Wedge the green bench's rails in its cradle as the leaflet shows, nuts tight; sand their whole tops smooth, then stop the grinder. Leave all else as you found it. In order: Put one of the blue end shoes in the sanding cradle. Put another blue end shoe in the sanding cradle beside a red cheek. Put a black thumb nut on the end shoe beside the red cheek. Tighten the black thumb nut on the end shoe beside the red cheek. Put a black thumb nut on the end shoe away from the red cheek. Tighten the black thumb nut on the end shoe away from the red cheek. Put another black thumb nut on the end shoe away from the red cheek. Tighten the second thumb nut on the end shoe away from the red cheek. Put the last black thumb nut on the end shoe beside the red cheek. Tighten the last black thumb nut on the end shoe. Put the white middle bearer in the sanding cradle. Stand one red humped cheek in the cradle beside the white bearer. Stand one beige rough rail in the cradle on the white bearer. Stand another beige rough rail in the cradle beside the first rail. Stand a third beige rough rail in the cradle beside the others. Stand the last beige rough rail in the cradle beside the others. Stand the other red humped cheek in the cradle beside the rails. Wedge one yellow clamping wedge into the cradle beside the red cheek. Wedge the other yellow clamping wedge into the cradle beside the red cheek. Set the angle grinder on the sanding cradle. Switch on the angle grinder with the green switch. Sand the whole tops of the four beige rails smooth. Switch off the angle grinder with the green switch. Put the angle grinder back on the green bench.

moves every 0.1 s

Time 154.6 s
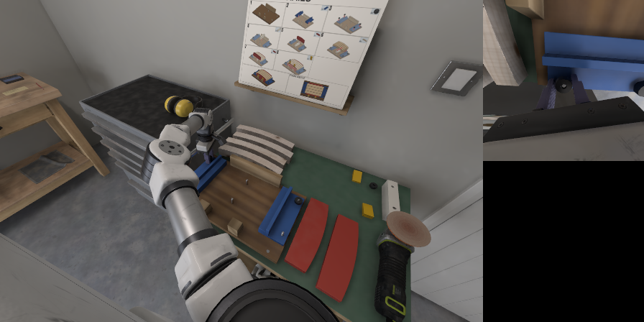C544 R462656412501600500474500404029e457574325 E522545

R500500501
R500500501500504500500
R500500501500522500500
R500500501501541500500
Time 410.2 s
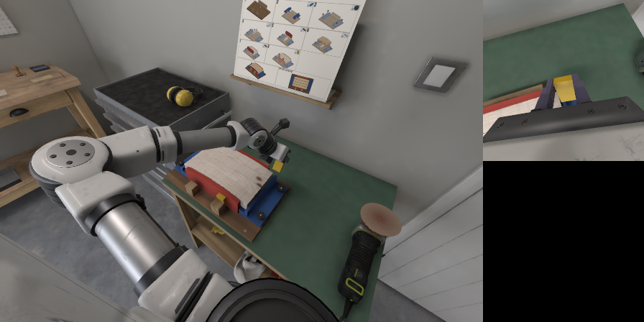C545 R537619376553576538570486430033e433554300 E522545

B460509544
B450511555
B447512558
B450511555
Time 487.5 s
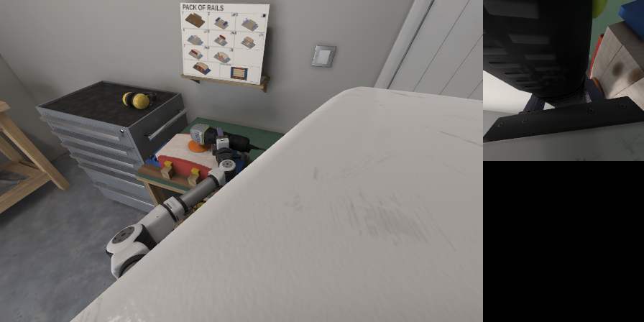C542 R474621433479499598495600500061e431618303 E448542

R512500496499500500500e503500502
R512500496499501500500
R511500496499500500500
R510500496499500500500
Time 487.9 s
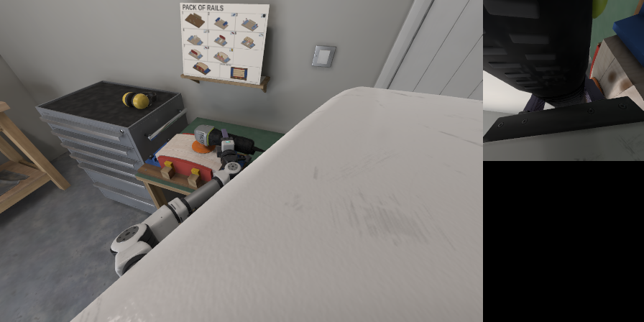C542 R479622431479498598494600501061e433619304 E448542

R511500495499500501500
R511501495
R511501495499499501500
R511501496
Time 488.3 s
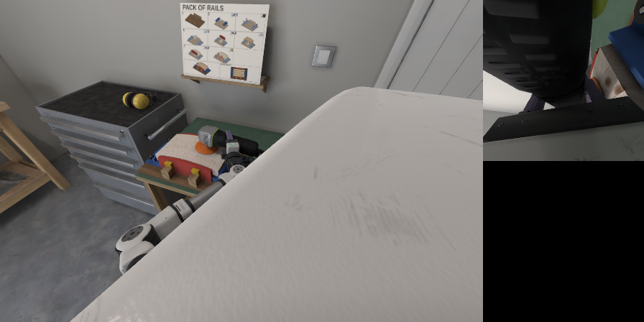C542 R483623429479497598491600502061e435620305 E448542

R511501496499500500500
R510501496499500500500
R510502496498500500500
R511502496498500500500
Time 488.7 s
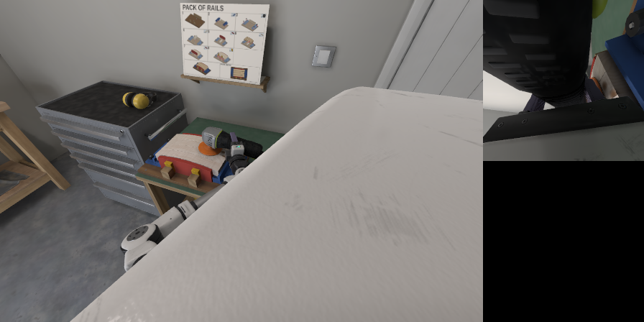C542 R488624427479495598488599503061e437621306 E448542

R511502496498500500500
R511502496
R511502496498500499500e504500503
R512502496498500500500e504500503
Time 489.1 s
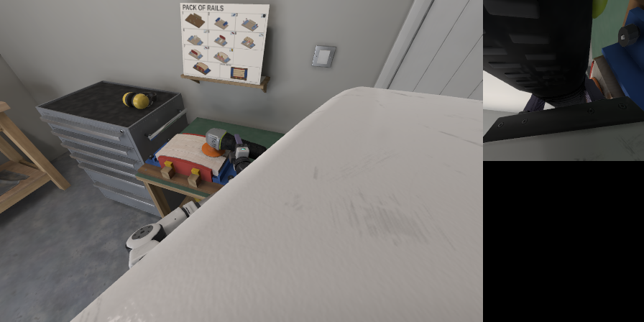C542 R492625426479494598486599503061e439622307 E448542

R512502496e505500503
R511502496499500499500e505501502
R511502496499500499500e505502502
R511502496499500500500e505502502
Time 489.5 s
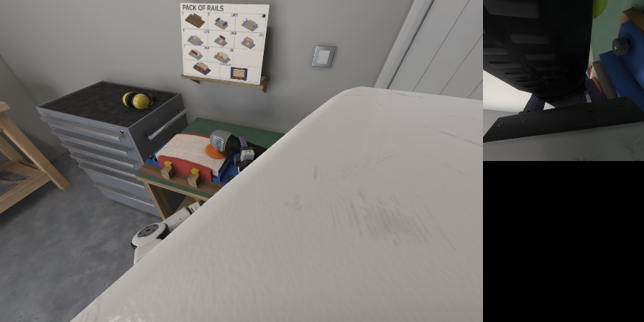C542 R497627424479493598483599504061e441623308 E448542

R511502496499500500500e505501502
R510502496499500500500e505501502
R508502496e504502502
R507502496498499500500e504502502
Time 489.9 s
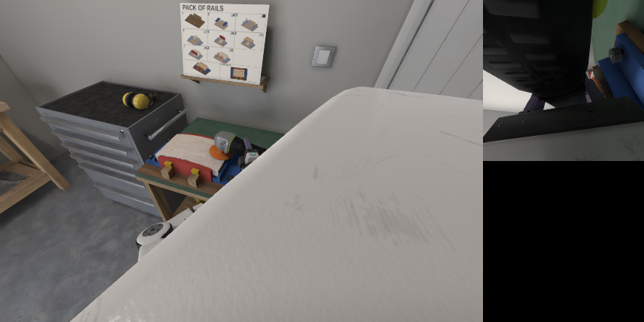C542 R502628422481491598482598505061e443624308 E448542

R505501497498499500500e504501502
R504501498e503500501
Re502500501
hold
